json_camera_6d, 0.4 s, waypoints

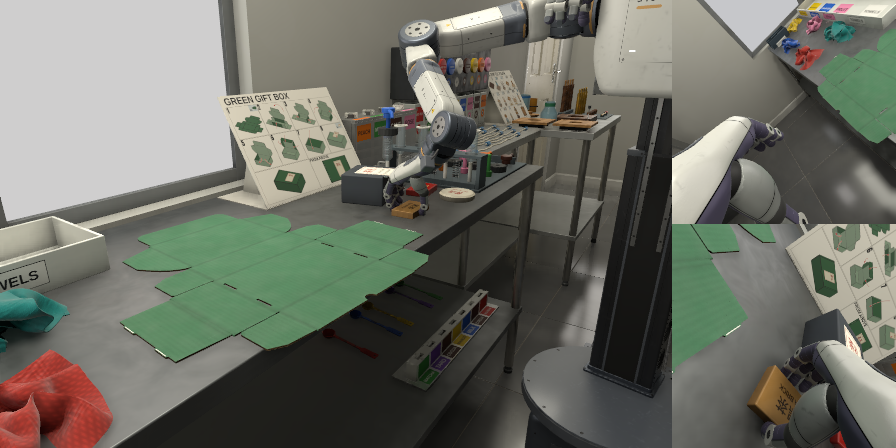R 168 -37 1110, 15 82 55, -87 -16 47, 53, tips 15 13 124, 21 83 125, 4 80 125, -13 79 121, -27 80 109. L 352 -312 716, 2 94 33, 71 -24 66, 96, tips 15 12 123, 21 -106 124, 4 -106 125, -13 -107 122, -28 -104 102. Base. Camera 348, -2 -94 -33
{"right": {"position": [0.168, -0.037, 1.110], "rotation": [-0.477, 0.546, -0.689, -0.867, -0.160, 0.473], "gripper": 0.053, "thumb": [0.015, 0.013, 0.124], "index": [0.021, 0.083, 0.125], "middle": [0.004, 0.080, 0.125], "ring": [-0.013, 0.079, 0.121], "little": [-0.027, 0.080, 0.109]}, "left": {"position": [0.352, -0.312, 0.716], "rotation": [-0.703, -0.222, 0.676, 0.711, -0.243, 0.660], "gripper": 0.096, "thumb": [0.015, 0.012, 0.123], "index": [0.021, -0.106, 0.124], "middle": [0.004, -0.106, 0.125], "ring": [-0.013, -0.107, 0.122], "little": [-0.028, -0.104, 0.102]}, "base": [0.000, 0.000, 0.000]}

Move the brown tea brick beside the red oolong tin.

{"right": {"position": [0.169, -0.035, 1.111], "rotation": [-0.467, 0.545, -0.697, -0.871, -0.146, 0.470], "gripper": 0.037, "thumb": [0.015, 0.023, 0.124], "index": [0.021, 0.078, 0.125], "middle": [0.004, 0.077, 0.125], "ring": [-0.013, 0.076, 0.121], "little": [-0.027, 0.078, 0.109]}, "left": {"position": [0.352, -0.312, 0.716], "rotation": [-0.703, -0.222, 0.676, 0.711, -0.243, 0.660], "gripper": 0.096, "thumb": [0.015, 0.012, 0.123], "index": [0.021, -0.106, 0.124], "middle": [0.004, -0.106, 0.125], "ring": [-0.013, -0.107, 0.122], "little": [-0.028, -0.104, 0.102]}, "base": [0.000, 0.000, 0.000]}
